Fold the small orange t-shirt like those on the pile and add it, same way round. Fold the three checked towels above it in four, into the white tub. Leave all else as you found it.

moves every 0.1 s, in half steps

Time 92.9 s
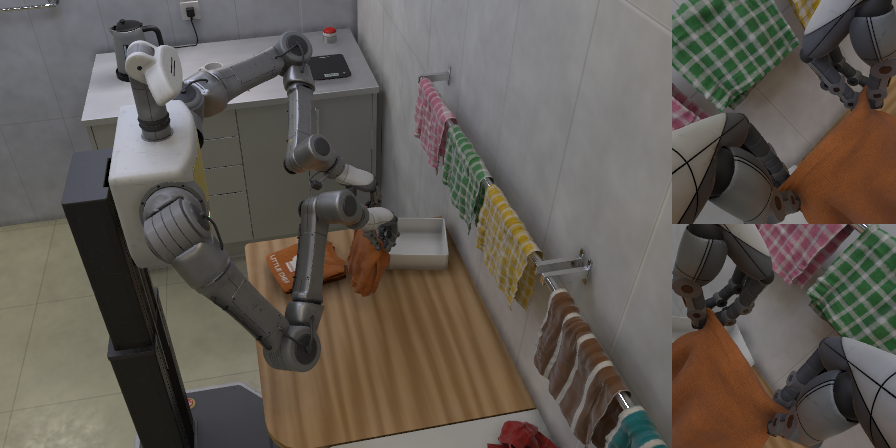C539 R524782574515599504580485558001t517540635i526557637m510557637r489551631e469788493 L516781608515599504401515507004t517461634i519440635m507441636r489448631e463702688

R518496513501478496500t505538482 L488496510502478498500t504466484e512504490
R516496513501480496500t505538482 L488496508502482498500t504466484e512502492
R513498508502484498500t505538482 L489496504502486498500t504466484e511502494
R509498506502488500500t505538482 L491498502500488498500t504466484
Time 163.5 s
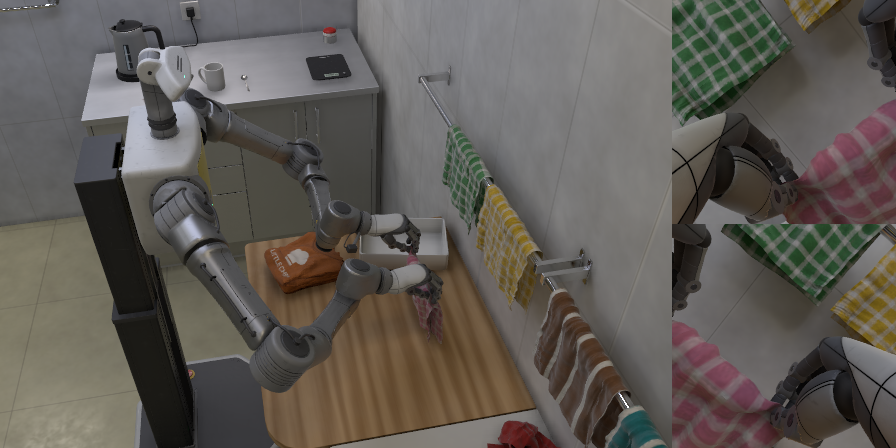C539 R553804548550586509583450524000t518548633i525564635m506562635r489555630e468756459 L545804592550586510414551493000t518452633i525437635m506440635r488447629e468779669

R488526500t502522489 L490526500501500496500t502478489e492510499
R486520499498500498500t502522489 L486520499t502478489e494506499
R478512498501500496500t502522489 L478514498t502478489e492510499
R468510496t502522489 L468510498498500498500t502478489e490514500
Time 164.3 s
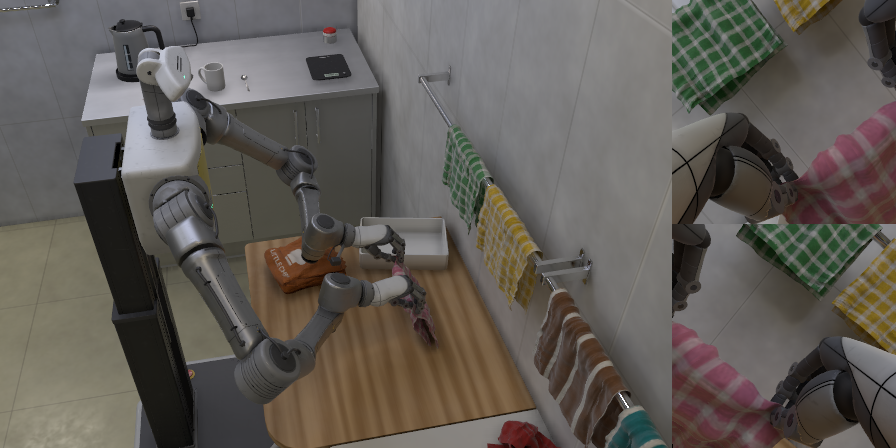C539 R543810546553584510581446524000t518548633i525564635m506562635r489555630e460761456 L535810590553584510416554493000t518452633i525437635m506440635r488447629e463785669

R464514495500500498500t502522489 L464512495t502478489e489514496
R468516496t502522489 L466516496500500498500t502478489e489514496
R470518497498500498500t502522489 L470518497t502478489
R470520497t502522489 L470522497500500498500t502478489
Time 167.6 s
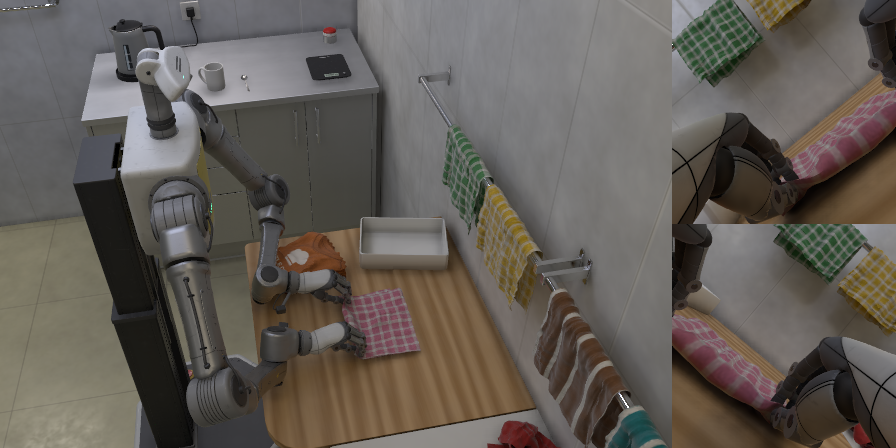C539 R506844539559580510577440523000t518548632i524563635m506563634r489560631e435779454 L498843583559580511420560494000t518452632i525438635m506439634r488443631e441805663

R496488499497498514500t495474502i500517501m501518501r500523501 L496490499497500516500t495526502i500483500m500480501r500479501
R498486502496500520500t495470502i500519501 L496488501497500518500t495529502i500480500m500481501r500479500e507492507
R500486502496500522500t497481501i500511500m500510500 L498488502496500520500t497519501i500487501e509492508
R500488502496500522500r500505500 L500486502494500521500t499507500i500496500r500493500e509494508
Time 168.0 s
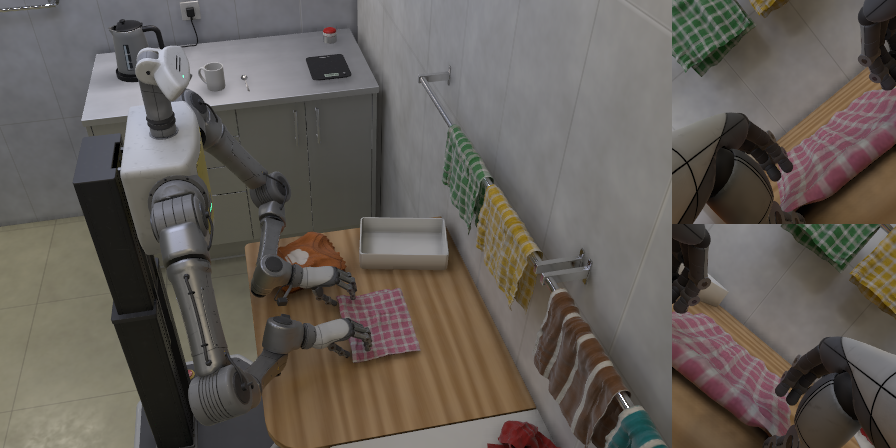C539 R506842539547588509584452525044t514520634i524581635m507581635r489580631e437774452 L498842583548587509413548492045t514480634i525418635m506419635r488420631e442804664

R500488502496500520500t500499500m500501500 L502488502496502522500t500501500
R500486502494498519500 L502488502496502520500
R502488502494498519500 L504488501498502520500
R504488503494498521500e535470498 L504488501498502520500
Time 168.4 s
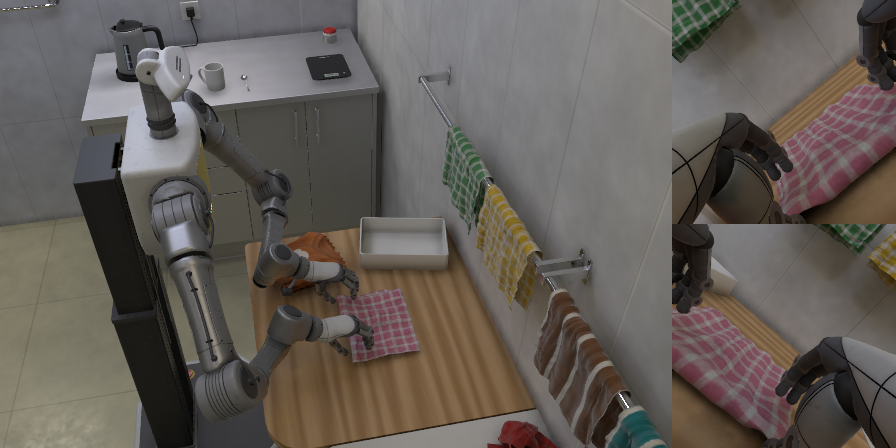C539 R506840539534594506590466527045t514520634i524581635m507581635r489582631e441770451 L498840583534594506406534493045t514480634i525419635m506419635r488419631e443803666

R504490503494498521500e537468499 L504490501496504520500
R506490503496496520500e536468501 L504490503496504520500
R506492503496496520500 L506492503496502522500
R504494503496498522500 L504494501496502522500
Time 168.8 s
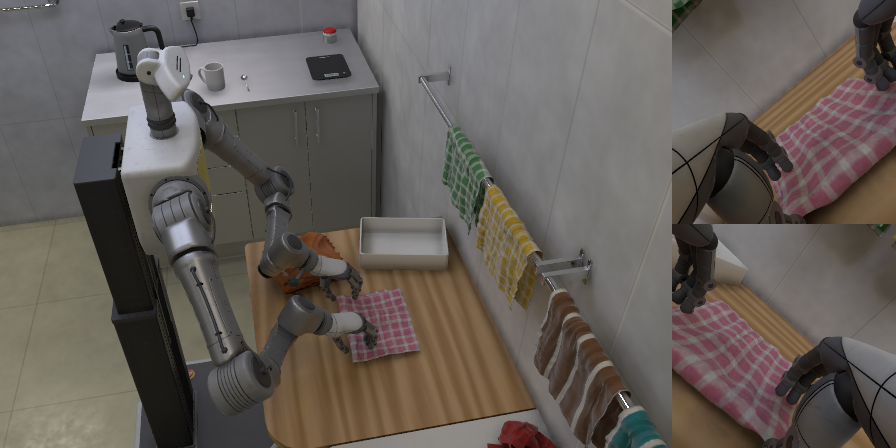C539 R507839539519598504593480530045t514520634i524581635m507581635r489582631e449763451 L499839583519598503402519494045t514480634i525419635m506419635r488419631e445802667

R503496505494498521500 L504496501496502520500
R505494505494498519500 L506496501496502520500
R508494503496498520500 L508496503496502520500e516488501
R508496503496500520500 L506496503496502520500
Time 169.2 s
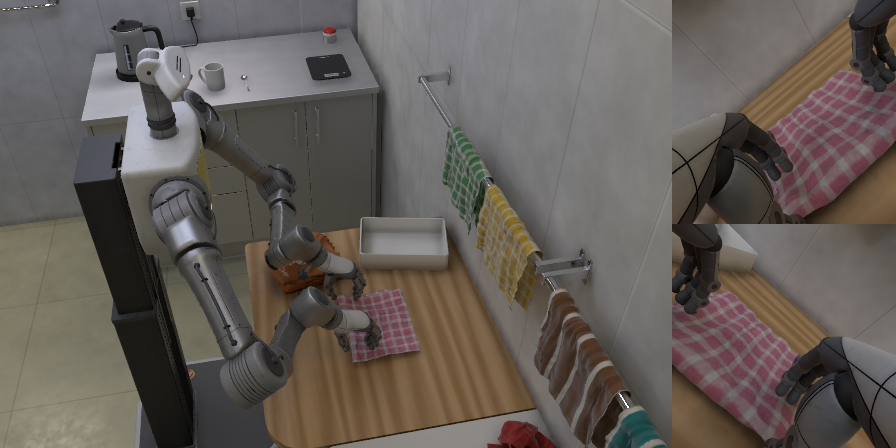C539 R508839540504600501595495532045t514520634i524581635m507581635r489582631e455758452 L500839583504600501400504495045t514480634i525419635m506419635r488419631e447800667

R504496503497500514500 L504498503498500512500
hold
L496498499500500500500
hold
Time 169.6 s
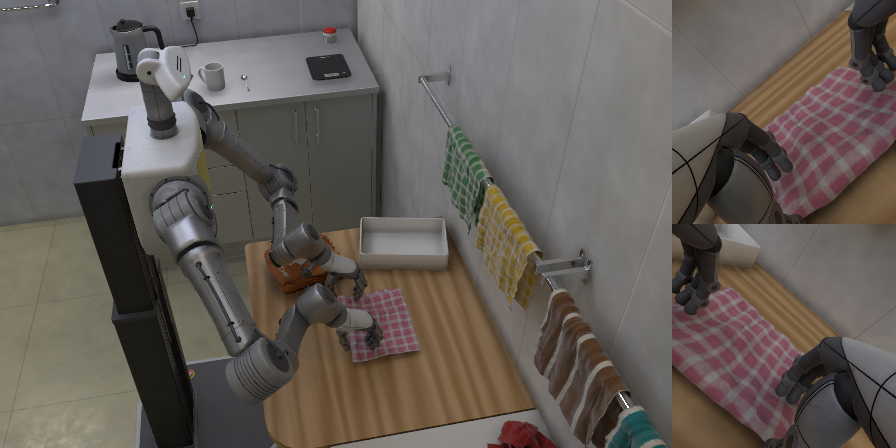C539 R508839540500600500595500532045t514520634i524581635m507581635r489582631e458756453 L500839583500600500400500495045t514480634i525419635m506419635r488419631e448800667

L498498502
R498502502 L500500502
R497504504 L498504502
R495506503 L496506499
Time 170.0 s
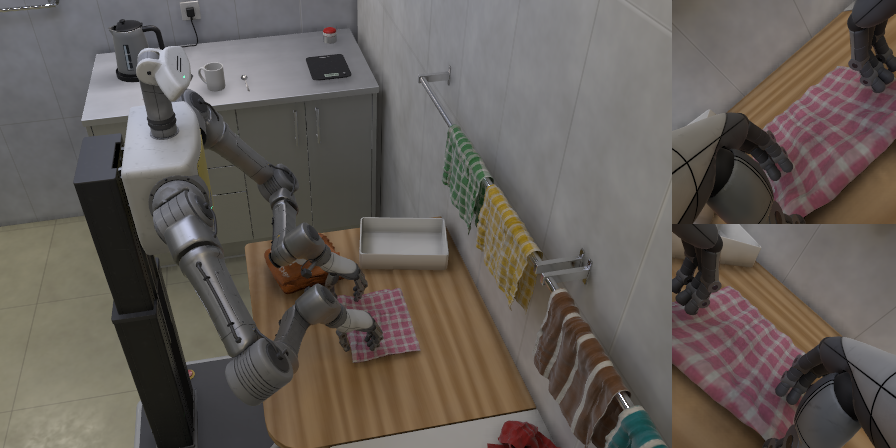C539 R508839540500600500595500532045t514520634i524581635m507581635r489582631e458757453 L500839583500600500400500495045t514480634i525419635m506419635r488419631e448800666

R496508501 L494508497
R494510501 L494510497
R494512501 L494512497
R494512501 L494512499
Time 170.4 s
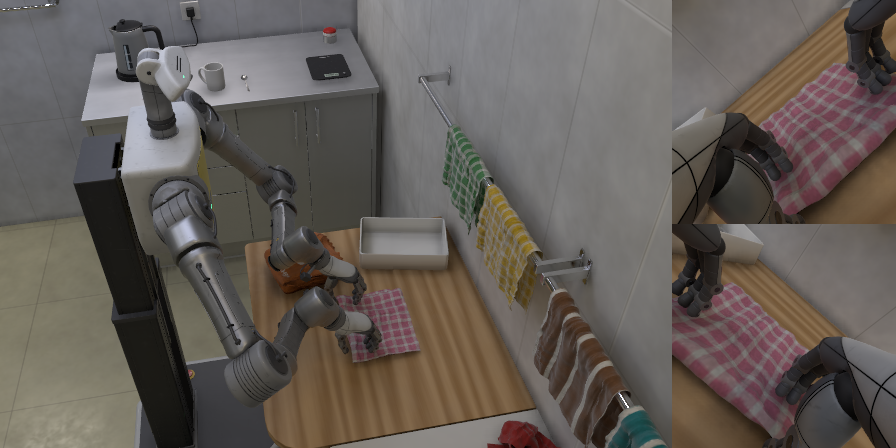C539 R507842540500600500595500532045t514520634i524581635m507581635r489582631e457759453 L499842582500600500400500495045t514480634i525419635m506419635r488419631e447800666

R496510501 L494510499
R496506501 L496508499
R498504502 L498504500
hold
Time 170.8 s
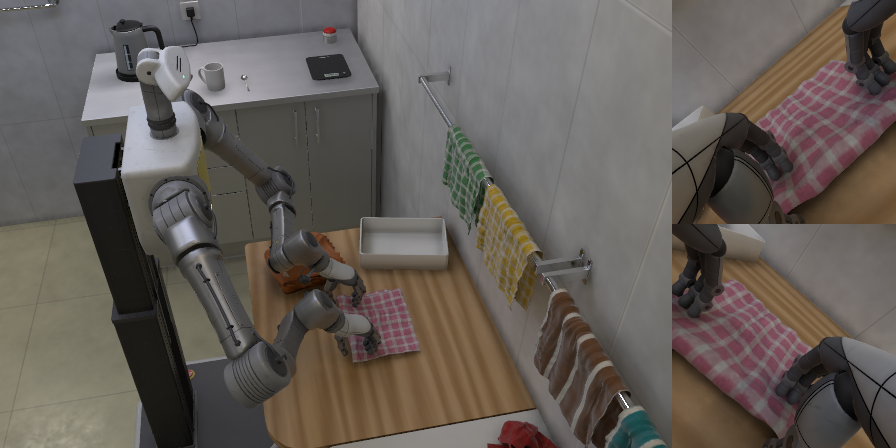C539 R506844540500600500595500532045t514520634i524581635m507581635r489582631e457760453 L499843582500600500400500495045t514480634i525419635m506419635r488419631e446801665

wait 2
L498500502
R498500502 L498502502
R498502502 L498502502
R498502502 L498502502
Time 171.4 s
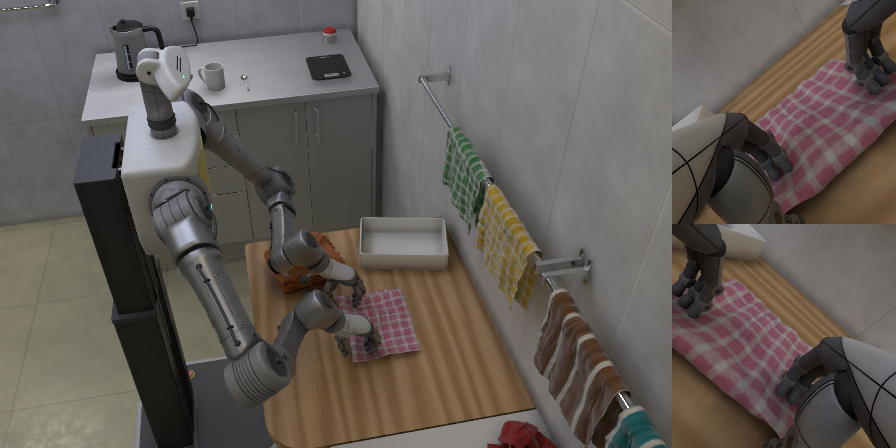C539 R507844540500600500595500532045t514520634i524581635m507581635r489582631e457760454 L499844582500600500400500495045t514480634i525419635m506419635r488419631e446801665

R498502502 L498502502
R498502502 L498504502
R498502502 L498504502
R498502502
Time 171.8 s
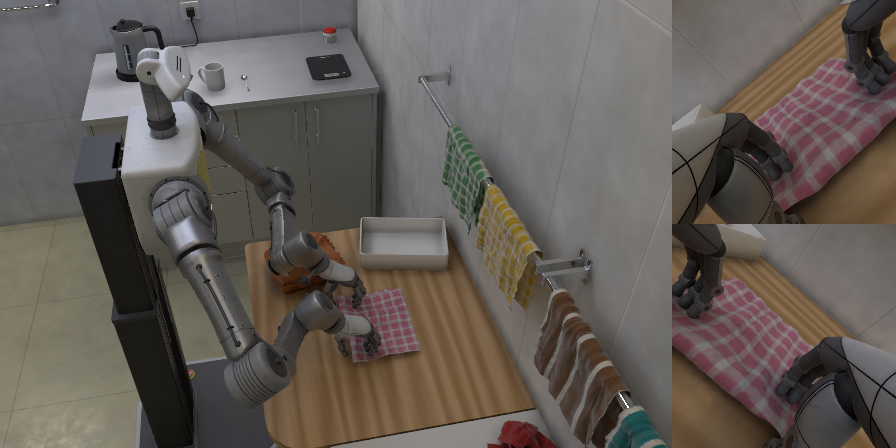C539 R507845540500600500595500532045t514520634i524581635m507581635r489582631e457761454 L499845582500600500400500495045t514480634i525419635m506419635r488419631e446802665

L498502502
R498502502 L498504502
hold
hold
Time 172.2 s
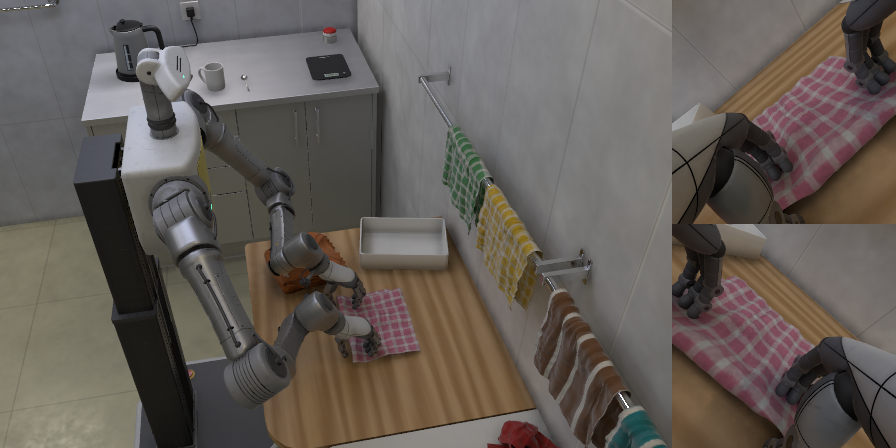C539 R507846540500600500595500532045t514520634i524581635m507581635r489582631e456762454 L499846582500600500400500495045t514480634i525419635m506419635r488419631e445802665

hold
R496498501 L496500499
R492500501 L490500498
R490502500 L486502499
R490504498 L486502499
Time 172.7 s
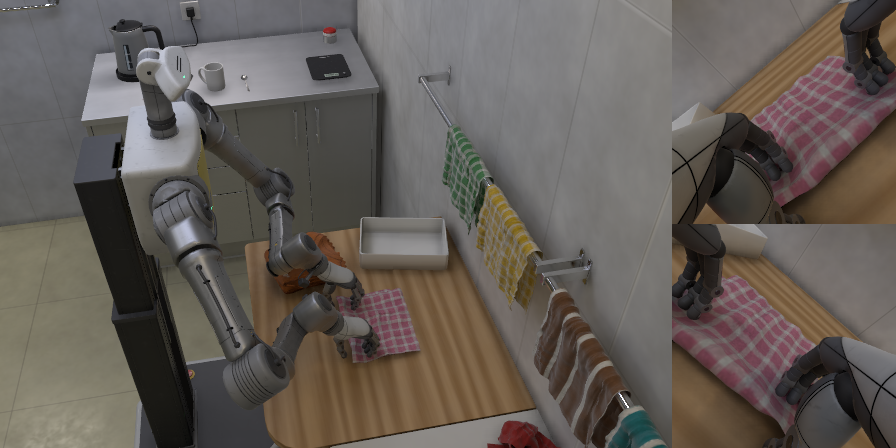C539 R506846540500600500595500532045t514520634i524581635m507581635r489582631e456762454 L498846581500600500400500495045t514480634i525419635m506419635r488419631e445802665

R490504500 L488502500
R490502500 L488502500
R490504500 L486504499
R490504498 L486506499m501501500
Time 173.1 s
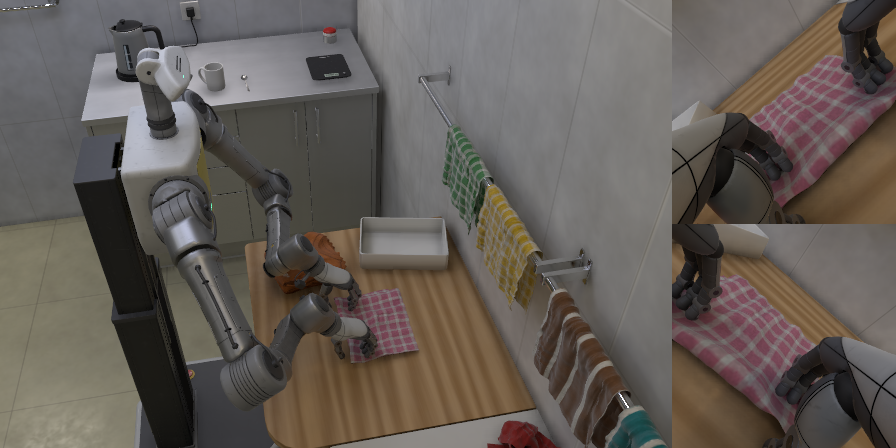C539 R504847540501600500595499532045t514520634i525581635m507581635r489582631e455762453 L495847581501600500400501495046t514480634i525418635m506418635r488419631e443803665

R488504498 L486506499500502502500
R488504498 L486506499
R488504500i501499500 L484504499i500502500
R488504500m499499500 L484504499
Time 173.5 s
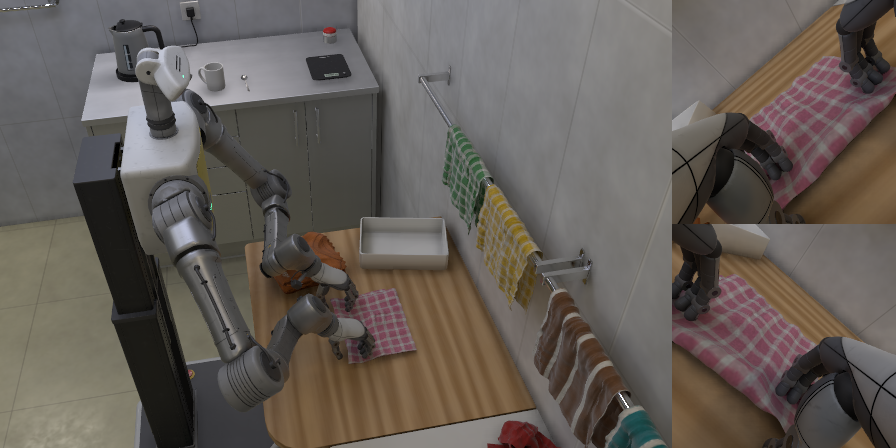C539 R503847539501600500595499532045t514520634i525582635m507582635r489582631e453763453 L493847581501600500400501496046t514480634i525418635m507418635r488419631e442804665

R488504498 L486504499
R488504498i500499501 L486504499
R490504498 L488504500m499501501
L492504501i499502500
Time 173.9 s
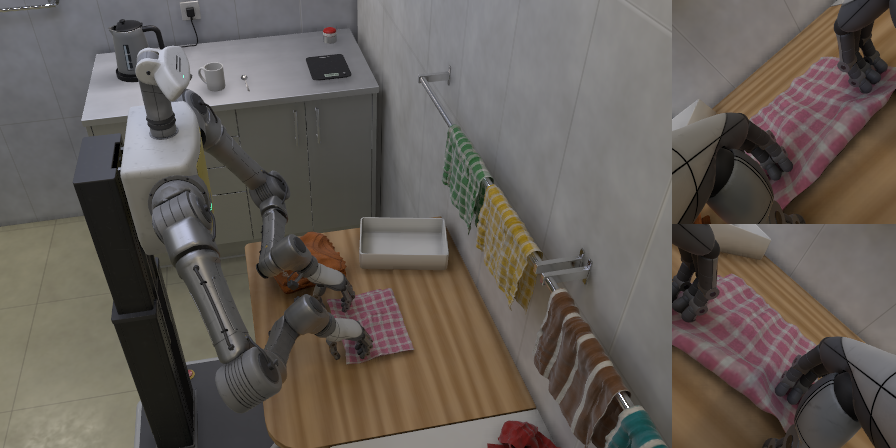C539 R501847539501600500595499532045t514520634i525582636m506582635r489582631e452763452 L491847580501600500400501496046t514480634i525418635m507419635r488419631e441805665

hold
Li500502500
R496504501498500502500m501499501
Ri500498499
hold
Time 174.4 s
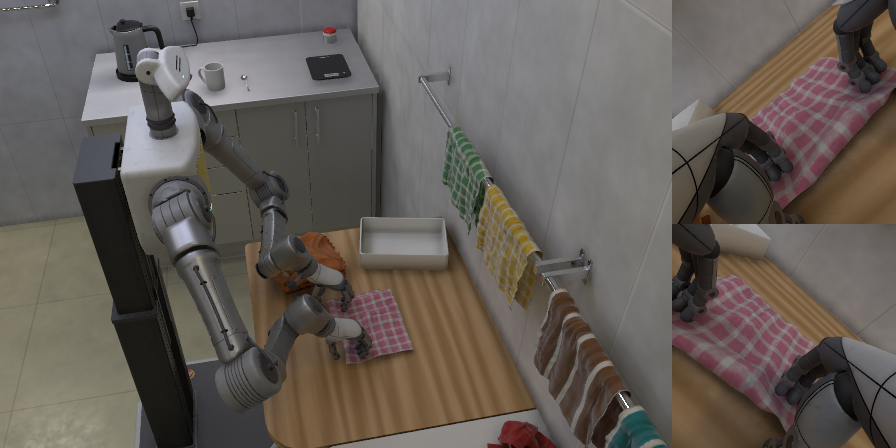C539 R501846539501600500595499532045t514520634i525582636m506581636r489582631e452763452 L491847580501600500400501496045t514480634i525419635m506419635r488419631e441805665

Ri500498499
Rt500501500m500498500r500499500
R496500499t501504500i500496500m500495500r500496500 L496500501t501496500i500504500m500504500r500504500
R496490499t501505500m500494500r500495500 L496490501t501495500i500505500m500505500r500505500
R498478502t501505500i500496500m500495500r500495500 L498478502502498502500t501495500i500505500m500505500r500505500
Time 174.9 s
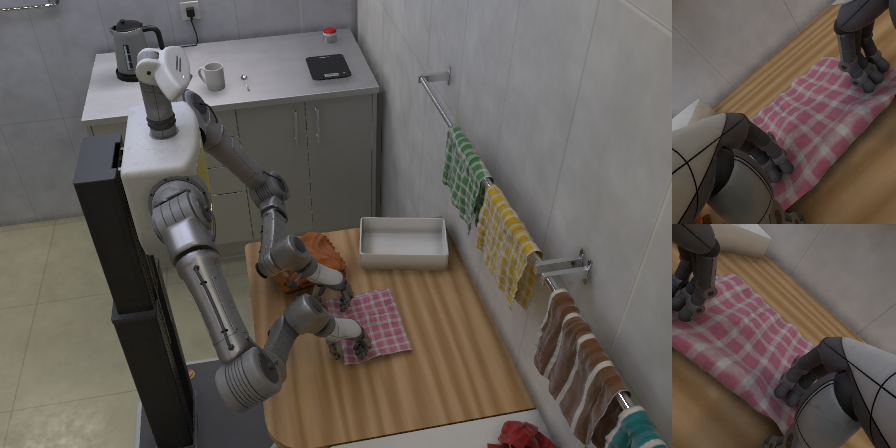C539 R501846539501600500595499532037t514523634i525577635m507577636r489579631e452762452 L490846580500600500400500496039t514477634i525422635m506422635r488422631e441805665

R501466504500500502500t501504500i500496500m500497500r500496500 L502464502t501496500i500504500m500504500r500504500
R506464503500502502500t500503499i500499500r500494500 L505462505i500502500m500501500r500505500
R509466504500502502500t501511498i499495499m500496499r500494500 L511468506t501489498i499506499m500503499r500506500
R517474507t500499500i500501500m500499500r499500500 L521476510500498502500t500499500i500501500m500501500r501500500e520484502
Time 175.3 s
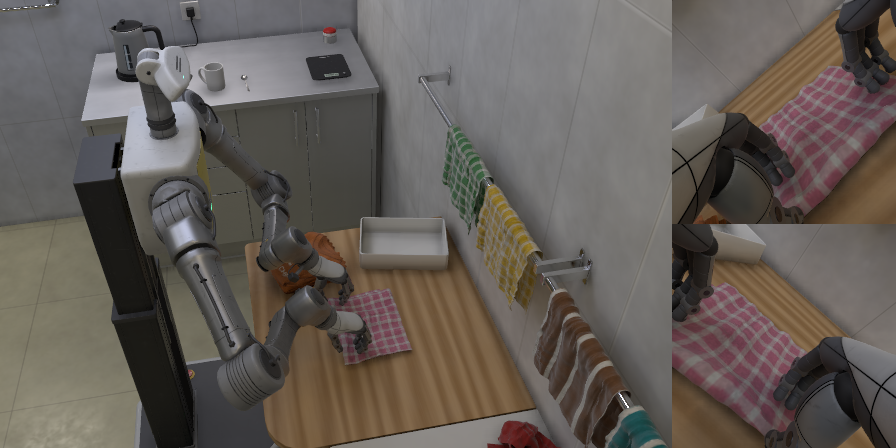C539 R501840539500600500595500531030t515527634i525574635m507574635r489573631e454758451 L491840581500600500400500495031t515473634i525426635m506426635r488427631e443804664

R529478509500502500500t500504500i500498500m500499500r500502500 L532478512t500496499i500503499m500502499r500498500e524482504
R543482510t499496501i500501501m500502500r500503500 L544482516500498500500t499504501i501498501m500499501r500497500e524482504
R551486511500502500500 L551486520500498500500e523482506
R552488514500502500500 L553488520500496500500e525480507
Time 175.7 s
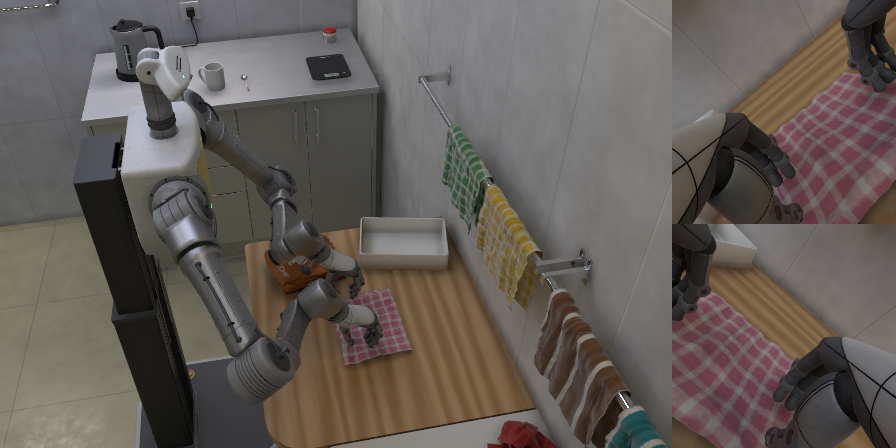C539 R510836541499600500595501530028t515529634i525573635m507573635r489574632e460756454 L501836584499600500400499494028t515471634i525427636m506426636r489426631e448800665

R552490514500504500500 L556490518i500499500
R553492512 L554494518500498498500
R551496511e533496522 L552496518
R551500511 L552500516498498498500
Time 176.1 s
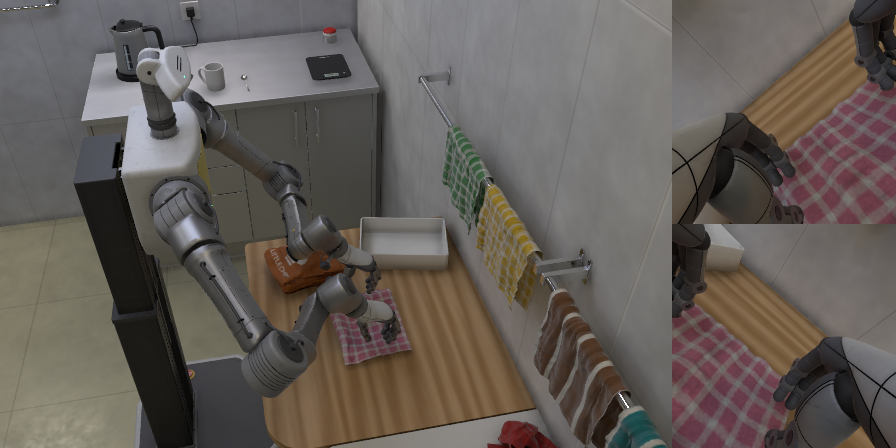C539 R522835543498600500596502528029t515528634i524573636m507574635r489574632e466756458 L512835587499600501400499492030t515472634i525426636m506426636r489426631e452796666

R555502512498502498500 L556504516
R554506514 L554508516500498500500
R550510513500502500500 L552510516e523482498
R545514510 L545514512e519484497
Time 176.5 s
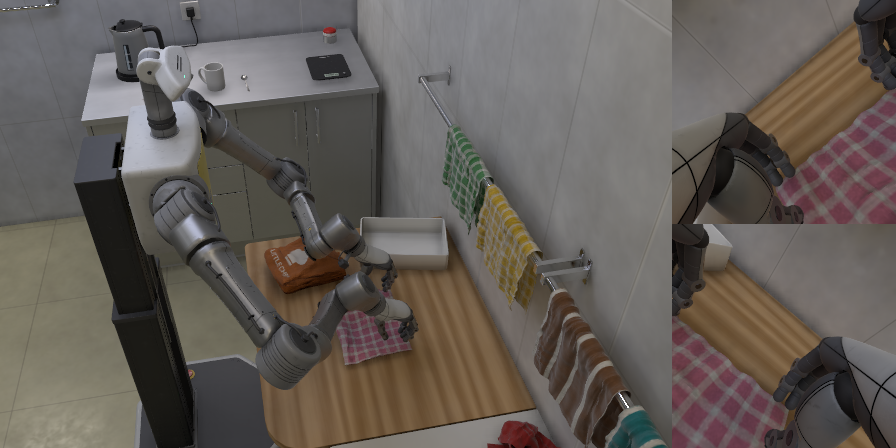C539 R533837546499600499596502527029t515528634i524573636m507574635r489574632e472757463 L524837590498600501400498491030t515472634i525426636m506426636r489426631e456793666

R535516506500502498500 L537516511498498498500e511490496
R523520506 L523522508
R511526504 L511526506
R504526503 L502526502
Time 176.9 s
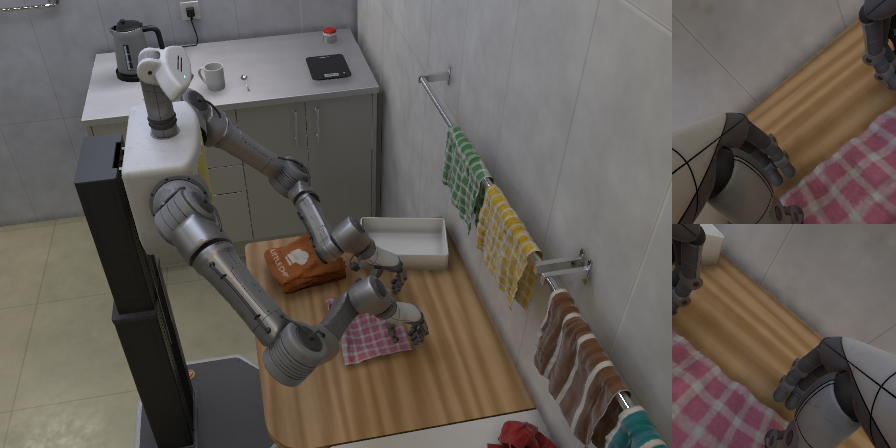C539 R539842547499600500596501526029t515528634i524573636m507574635r489574632e474761467 L530842592499600500401499490030t515472634i525426636m506426636r489426631e457792665

R500522502 L500522500
R498514500 L500516502
hold
hold
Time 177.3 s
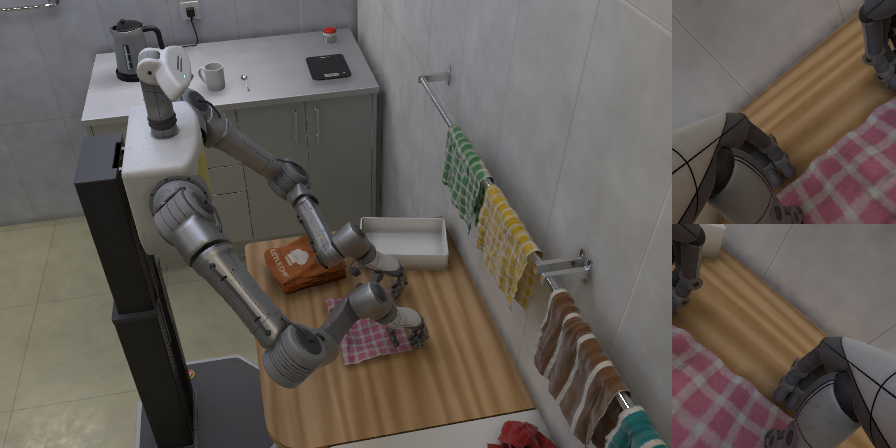C539 R539845547499600500596501526029t515528634i524573636m507574635r489574632e473763468 L531845591499600500400499490030t515472634i525426636m506426636r489426631e456793664

R497498504
R497500504 L498500502
R498504502 L498504502
R498506500 L498506502
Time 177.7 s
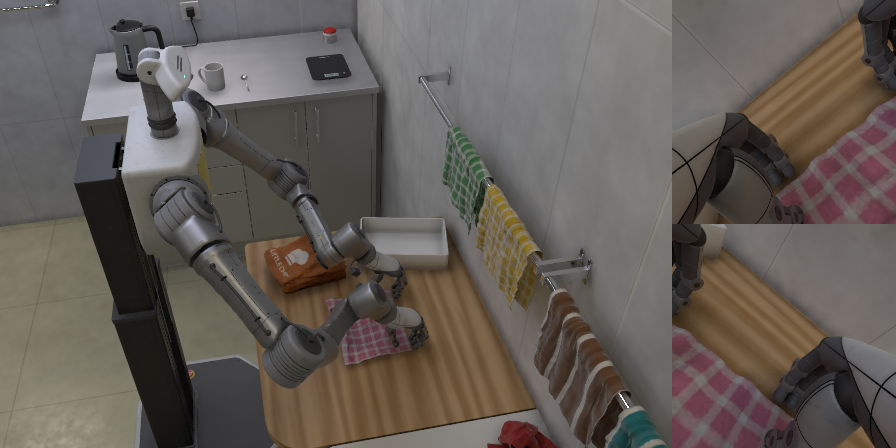C539 R539846547499600500596501526029t515528634i524573636m507574635r489574632e473764468 L530846591499600500400499490030t515472634i525426636m506426636r489426631e456793664

R498506500 L498506502
R498504502 L498506502
R498506502 L498506502
R498508502 L498508502
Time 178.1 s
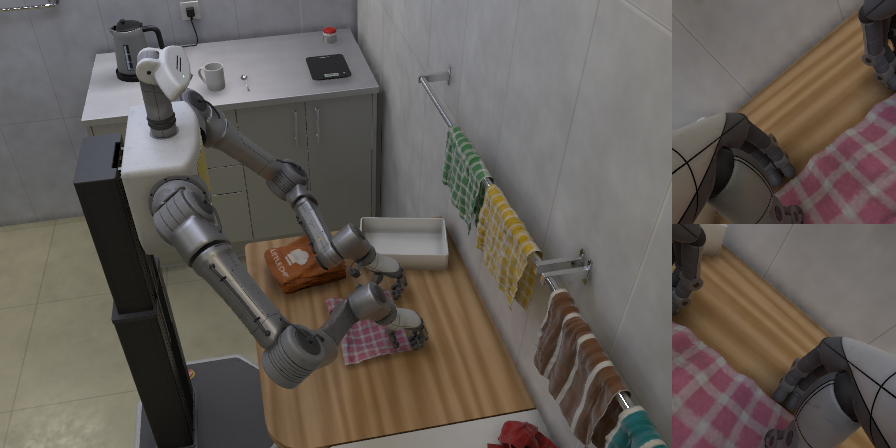C539 R539847547499600500596501526029t515528634i524573636m507574635r489574632e473764468 L530847591499600500400499490030t515472634i525426636m506426636r489426631e456794664

R498506502 Lm500500499
Lt500501500
Ri501500500
R498504500
L498506502
R498504502t500499501
Ri500501500
Lt500501501i499500500
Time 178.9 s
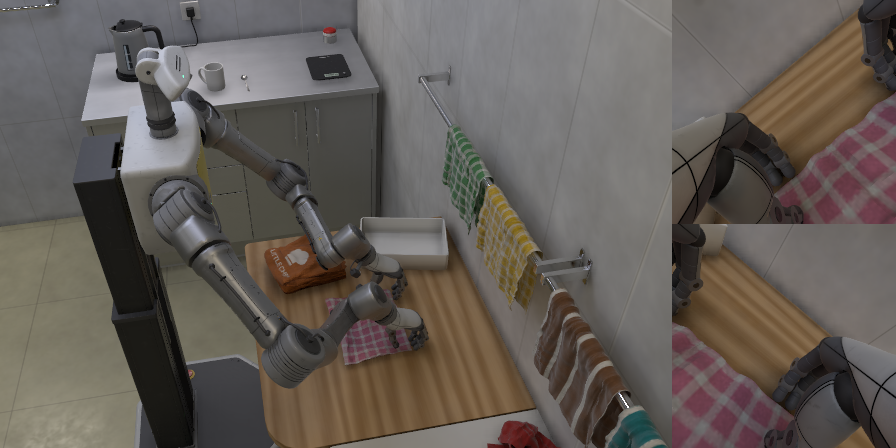C539 R539847547499600500596501526030t515528634i525574635m507574635r489574632e473764468 L530847591499600500400499490030t515472634i525427636m506426635r489426631e456794663

hold
Rt500501500i500499500r500499500 Li500501500
R496504499t501505500i500496500m500497500r500496500 L496506501t500498500i500504500m500503500r500504500
R492504499t501506500i500495500m500496500r500495500 L492506501t501495500i500505500m500504500r500505500
R490504498i500495500m500496500r500495500 L490506500i500505500m500504500r500505500
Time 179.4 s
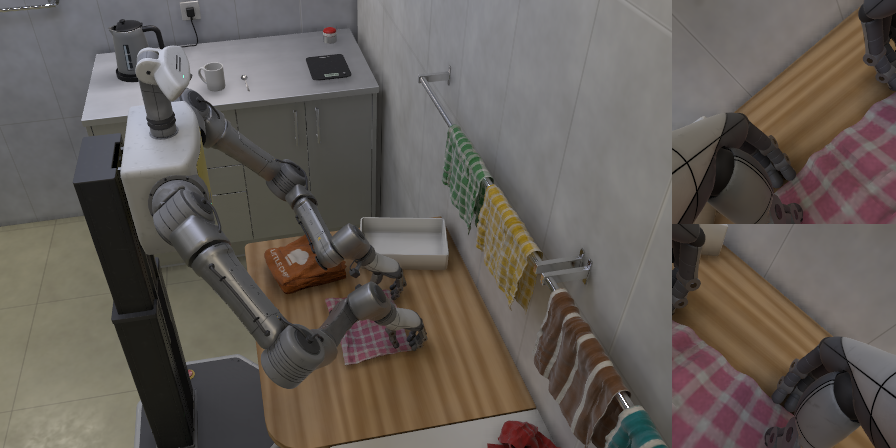C539 R539846547499600500596501527025t515530635i525571636m507571635r489571632e473764468 L530847591499600500400499490025t515470634i524430636m506428635r489429631e456794664

R490504500t501506500i500494500m500496500r500494500 L490506500t501496500i500506500m500504500r500505500
R490504500t501505500i500494500m500496500r500494500 L490506500t501497500i500506500m500504500r500505500
R490504500t501505500i500494500m500496500r500494500 L488506500t500497500i500506499m500504500r500505500
R488504498t501505500i499494500m500495500r500494500 L488506500t500497500i500506499m500504500r500505500
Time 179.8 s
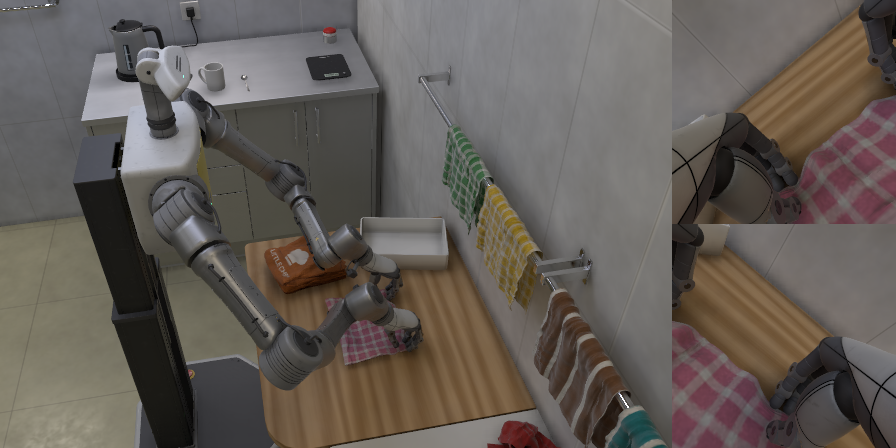C539 R537846546499600500596501527013t516536635i525564636m507567635r489564632e472764467 L528847591499600500400499490013t516464634i525437636m506433635r489435631e455794664

R488504500t501505500i499494500m500495500r500494500 L488506500t500498501i500505500m500504501r500505500
R490506500t501505500i500493500m500495500r500494500 L490508500t500499501i500504500m500504500r500505500
Rt501505500i500493499m500495500r500494500 Lt500499501i500505500m500505500r500505500
Rt501506500i500493499m500495500r500494500 Lt500498501i500506500m500506500r500505500
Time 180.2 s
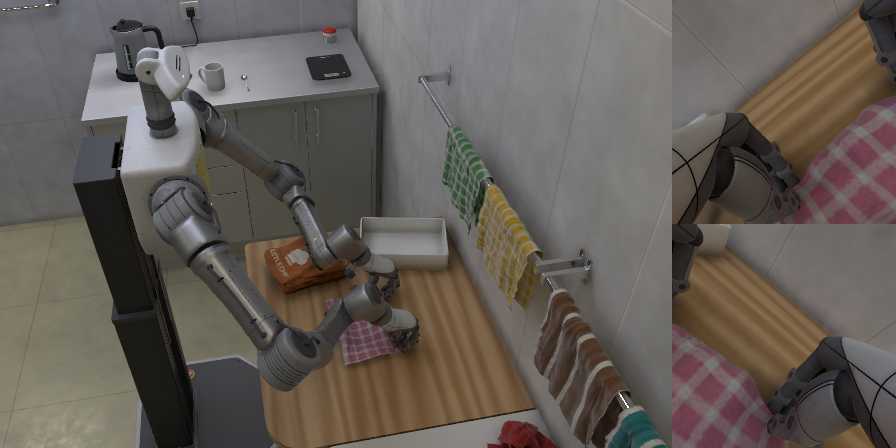C539 R536846546500600500596500526002t517541635i525557636m507561636r489556632e471765467 L527847591499600500400499490004t517459634i525441636m506438636r489441631e454795664

Rt501506500i500494499m500494500r500495500 Lt500498501i500506500m500506500r500505500
Rt500502499m500494499 Lt501496500i500507498m500506499r500505500
Ri499497499m500493499 Lt500498500i499504499m500507499r500504500
Rt502512497i498494498m500496498 Lt500500499m500506499
